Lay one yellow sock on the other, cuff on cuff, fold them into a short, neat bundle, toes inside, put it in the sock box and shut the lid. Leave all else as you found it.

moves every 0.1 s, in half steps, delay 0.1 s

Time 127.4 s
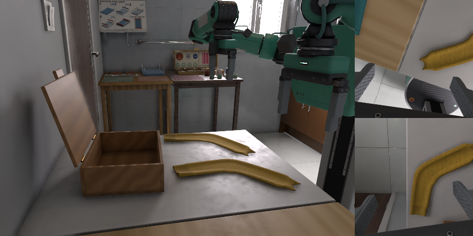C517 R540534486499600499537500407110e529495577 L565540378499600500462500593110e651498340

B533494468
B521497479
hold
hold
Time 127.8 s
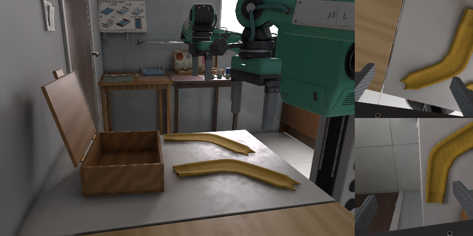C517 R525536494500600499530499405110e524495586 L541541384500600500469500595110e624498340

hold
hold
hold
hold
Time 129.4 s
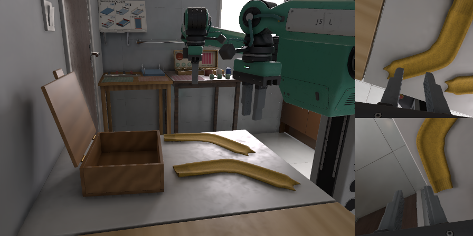C517 R518540487500600500484500401029e522496580 L547545401500600500460500592030e619498341

R461524474500558502500 L521518574500486500500e462490520
R463524473500560502500 L519520574500486500500
R463528471500560500500 L519522576500488500500
R461530472498560500500 L519524576502488500500
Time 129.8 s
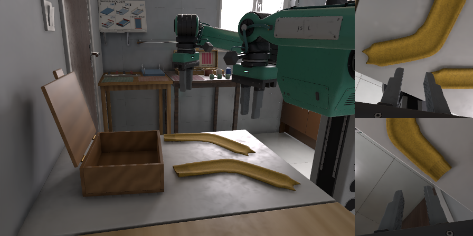C517 R509546481500600500443500418029e520496574 L550549417500600499451500587030e611497345

R461534474498560502500 L519526576502488500500
R461540474500560502500 L521532576500486500500
R461544474500560502500 L521538574500486500500e445502537
R463552473500558502500 L519544572500488500500
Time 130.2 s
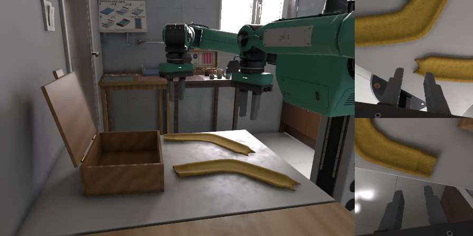C517 R501554474500600500413500450029e518499567 L554556433500600499443500582030e600497351

R463558473500556502500 L519546572500488500500
R470550479500546500500 L516540559502490500500
R480536484500534500500 L512530543502494500500
R491516491498518502500 L508516523
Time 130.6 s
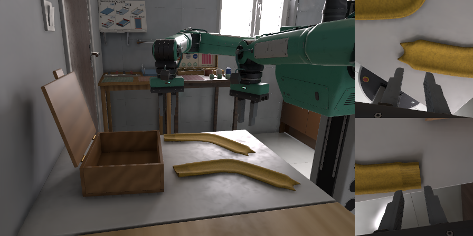C517 R493565469501600501401501486029e517505559 L557565446500600500437500577030e588499359

R500504498498506502500 L505502510500498500500
R502498502 L502498502
hold
hold
hold
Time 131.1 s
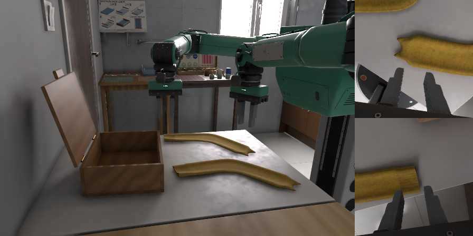C517 R492567468500600500400500491029e517506558 L558567449500600500435500576030e586500362

hold
R504496502 L502496500
hold
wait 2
R502506502 L502506500
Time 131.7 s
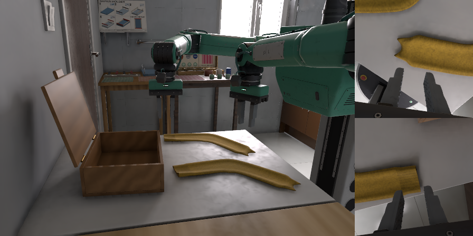C517 R493567468500600500400500491029e517506558 L558567448500600500436500576030e586500361

R503524506 L498524498
R501544510 L495542494
R499560512500502500500 L493556493
R499562510 L495560492
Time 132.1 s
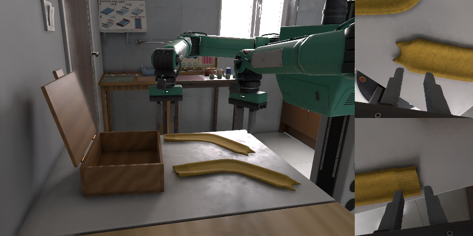C517 R492573470500600500400500491029e517509559 L557573447500600500436500576030e586503361

R503560508 L500556496
R502546504 L502544498
R502534504 L502532500
R502522502 L502520502
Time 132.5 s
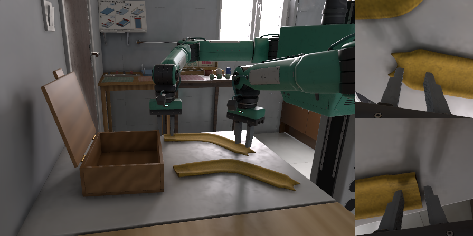C517 R492585471500600500400500492029e517515560 L556584446500600500436500576030e585511361

R502512500 L500510502
R502506500 L502506502
L502504500
L502504500
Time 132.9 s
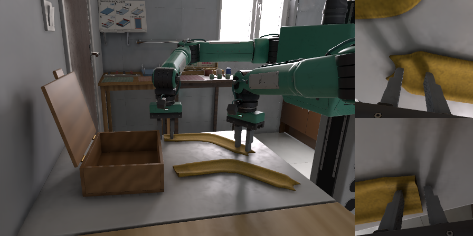C517 R492587471500600500400500492029e517517559 L556587447500600500436500576030e585513361

L500504500
L500504500
L500504500
L500504500
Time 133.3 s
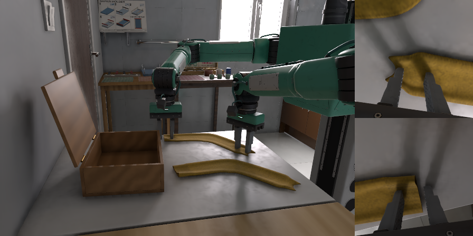C517 R492587471500600500400500492029e517517559 L556588447500600500436500576030e585513361

hold
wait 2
R502504500500500500497 L502504500500500500497
hold
L502504500500500500497
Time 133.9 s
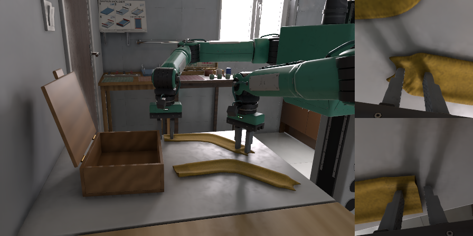C517 R492587471500600500400500492029e517517559 L556588447500600500436500577027e585514361

hold
L502504500498500500497
hold
R500504502500500502497 L502504500500500498497
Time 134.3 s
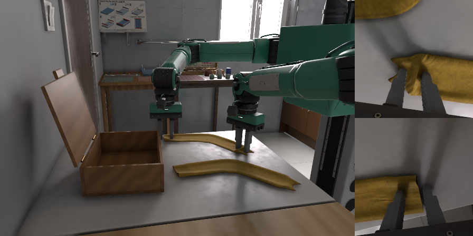C517 R492587471501600500400501492026e517517559 L556588447499600500436500577021e585514361

hold
R500504502500500502497 L502504498500500500497
hold
R500506500500500500497 L502504500498500498497
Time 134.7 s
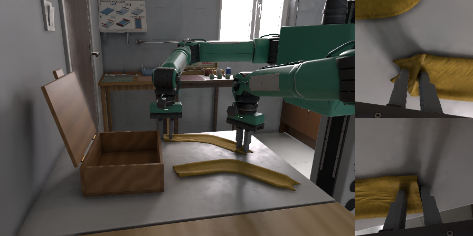C517 R493587471500600500400500492021e517517559 L556588447499600500436499577016e585514361

hold
R500504502500500500497 L502504500500500500497
hold
R500504502500500502497 L502504500500500500497
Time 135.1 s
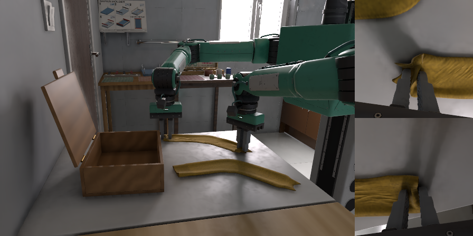C517 R492587471501600500400501492016e517517559 L556588447500600500436500577010e585514361

hold
R500506502500500502497 L502504500500500498497
hold
R500504502502500500497
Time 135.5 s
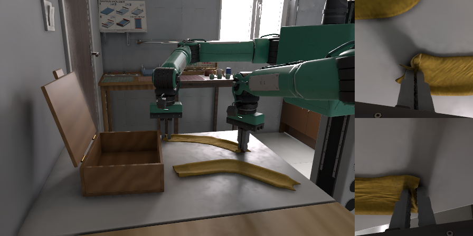C517 R493587471500600500400500492010e517517559 L556588447500600500436500577002e585514361

hold
R500506502500500502497
L502504500498500500508
hold
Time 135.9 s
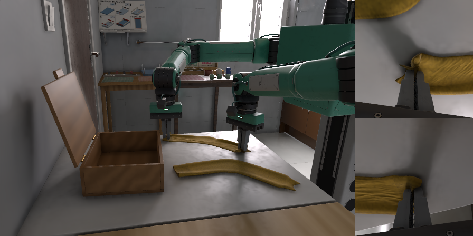C517 R493587471500600500400500492003e517517559 L556588447500600500436500577002e585514361

hold
hold
R500506502500500500508
hold
R500506502500500500508
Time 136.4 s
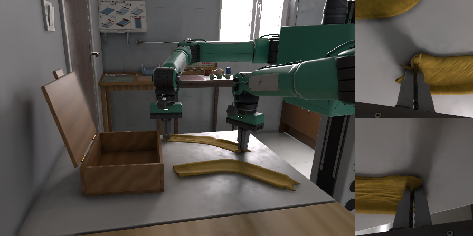C517 R492587471500600500400500492004e517517559 L556588447500600500436500577002e585514361

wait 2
R502480500502500500490 L502480500500500500490
R504452500 L500452500
R507424493 L498426498
R513416487500498502500 L503418494
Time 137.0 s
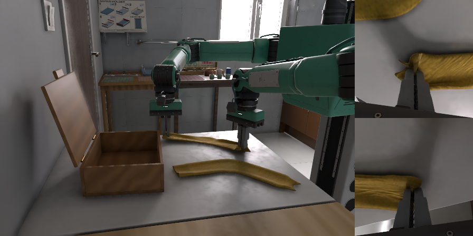C517 R492583471500600500400500492003e516514559 L555583447500600500436500577002e585511361

R517420468500496502500 L510422481500496500500e526456479
R521436448500494500500 L517436466500492498500e537464470
R525454429500490500500 L523454452500490498500e549476463
R527466421500488500500 L529466443500490500500
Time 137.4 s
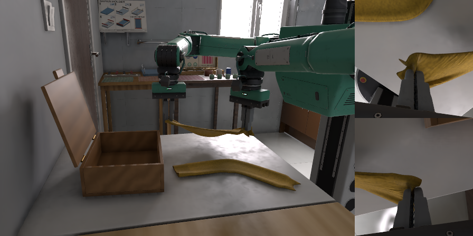C517 R496567464500600500401500489003e517507555 L557568443500600500434500575002e591502357

R528478417500488500500 L532478441500488500500
R528484417498488500500 L534484440500488500500
R528490415498488502500 L534492438500488500500
R528498417500490502500 L532498441498488500500
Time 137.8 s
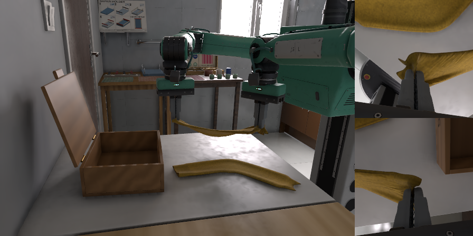C517 R502562447500600500402500481003e518505538 L564562430500600500428500569002e605501347

R527504423500490500500 L531504447498490500500
R524508433498490500500 L526506453500490500500
R517506450498492500500 L521506464500492498500
R513504467 L514504477
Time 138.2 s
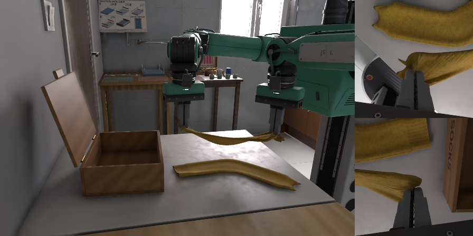C517 R507563430500600501404500473003e522506522 L570563418500600500423499563002e620503340

R507502485500498502500 L507502491498498500500
R502500498498498502500
R500496502498498500500 L502498502
hold
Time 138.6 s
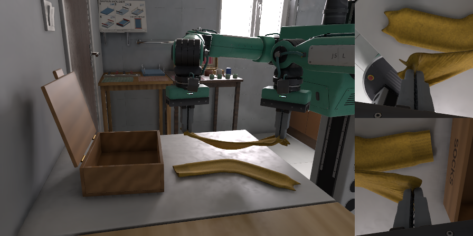C517 R509564425499600500404499471003e523506517 L572564415500600500421500562002e624504339

R502498502
hold
hold
R500500504 L500498504
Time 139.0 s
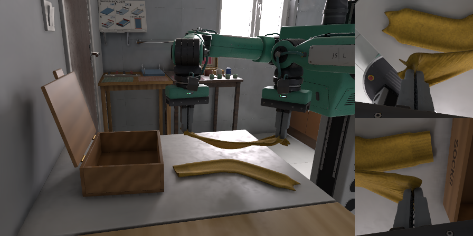C517 R509563425500600500404500471003e523506517 L572564414500600500421500562002e624504339

R501500506 Le496496502
L500498504
hold
hold
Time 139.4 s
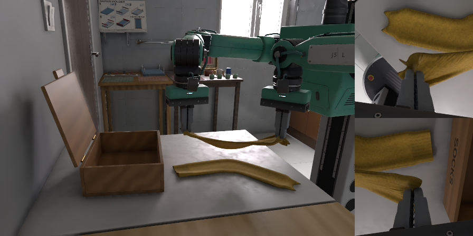C517 R509564425500600500404500471003e523506518 L572564415500600500421500562002e624504339

hold
R499522494 L499524494
R498546484 L499548486
R495560470 L495560470
R492560461 L492560459
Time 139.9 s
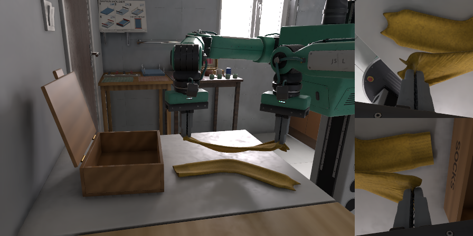C517 R509568424500600500404500471003e524509515 L572569413500600500421500562002e625506338

R494556456 L492556455e529522491
R494552456 L494554456e531518489
R495542466 L495542466e518516496
R496532478 L496532478
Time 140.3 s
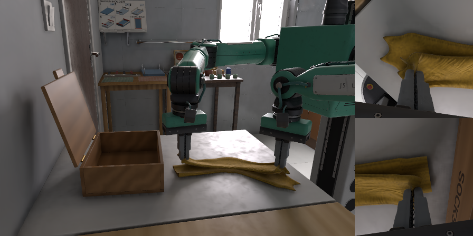C517 R507581414500600500404500471003e529517505 L570581404500600500421500562002e631512336

R499518492 L497516492
hold
hold
hold
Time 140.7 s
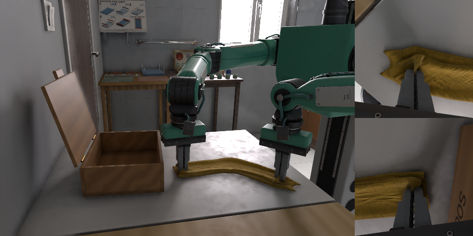C517 R506586411500600500404500471003e531520501 L569586400500600500421500562002e633513336

hold
hold
R500498502500500500527 L502498502500500500528
hold
hold
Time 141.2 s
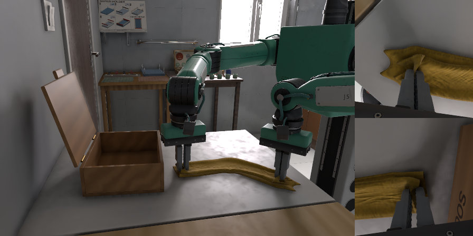C517 R506586411500600500404500471018e531520500 L569586401500600500421500562002e633513336

R502496504
hold
hold
hold
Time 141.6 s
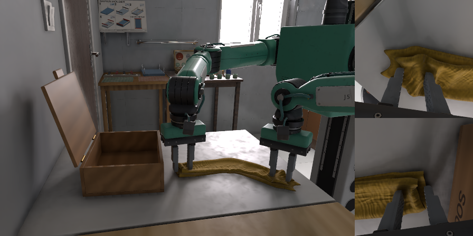C517 R506586411500600500404500471030e531520501 L570586400500600500421500562030e633513336

hold
R502484502 L500488502
R502460502 L500470502
R503432514 L504452504502500502500
R507412531 L512440503502500504500
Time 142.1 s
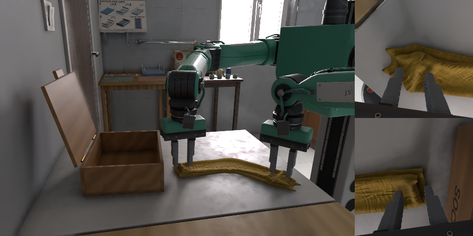C517 R506580411500600500404500471030e531518501 L569582400500600500421500562030e633512336

R509410555 L516440502503500506500
R516428581 L520456502505500506500
R518446601 L516474502
R521458609e468466608 L508490503
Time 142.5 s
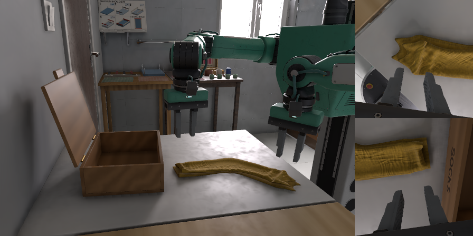C517 R509564424499600500404499471030e525508514 L573572401496600503421495562030e640510335

R521464609e476472605
R521468611
R521470611
R521470613
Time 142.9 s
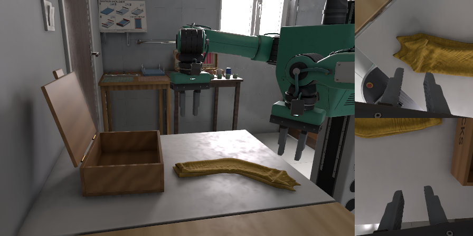C517 R512556447499600500404499471030e518501537 L573571401496600503421495562030e641510334

R521470611
R521472609
R519476595
R515482573
